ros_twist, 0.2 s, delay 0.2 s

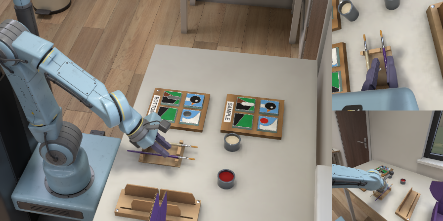R 417 -87 50, 68 0 -74, 1 -100 0, 19. Camera 672 -1070 1193, -17 70 -70, 98 21 -3

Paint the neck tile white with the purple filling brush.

twist: {linear: {x: 0.000, y: 0.000, z: 0.000}, angular: {x: 0.00, y: 0.00, z: 0.00}}
gripper: {position: 0.019}
